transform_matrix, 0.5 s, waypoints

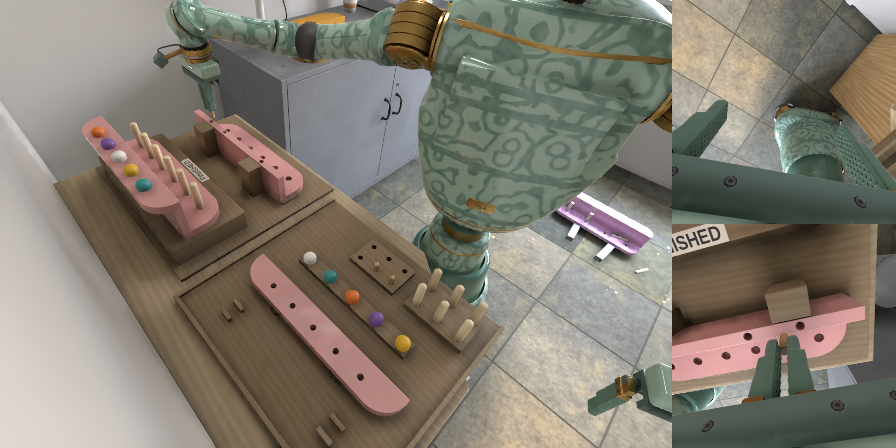R 147 -729 154, 0 1 -100, -36 -93 -1, 8. L 498 278 111, 0 0 -100, 0 -100 0, 110. Base. Camera 797 -83 638, -63 -25 -74, -42 91 5
right matrix: 0.933 -0.361 0.002 0.147 -0.361 -0.933 0.013 -0.729 -0.002 -0.013 -1.000 0.154; gripper: 0.008
left matrix: 1.000 0.001 -0.001 0.498 0.001 -1.000 0.000 0.278 -0.001 0.000 -1.000 0.111; gripper: 0.110
base: 0.000 0.000 0.000

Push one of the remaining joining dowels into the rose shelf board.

right matrix: 0.932 -0.362 -0.001 0.137 -0.362 -0.932 0.006 -0.748 -0.003 -0.005 -1.000 0.144; gripper: 0.000
left matrix: 1.000 0.000 -0.001 0.498 0.000 -1.000 0.000 0.278 -0.001 0.000 -1.000 0.111
